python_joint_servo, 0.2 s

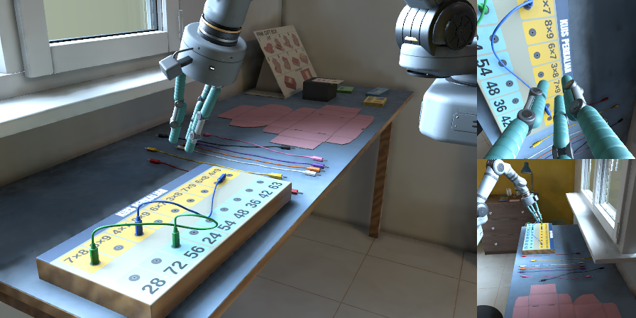R joints -52 1 33 101 -46 46 120, 515 393 179, 40 -8 -91, 77 57 28, 24. Torso joints 725. Camera 57 1030 430, 45 -82 -35, -88 -48 0
arm.servo_j([-0.904, 0.017, 0.576, 1.756, -0.807, 0.811, 2.092])
arm.gripper.move(0.024)
torso.move(0.725)

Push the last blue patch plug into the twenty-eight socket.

arm.servo_j([-0.896, -0.029, 0.630, 1.712, -0.894, 0.923, 1.793])
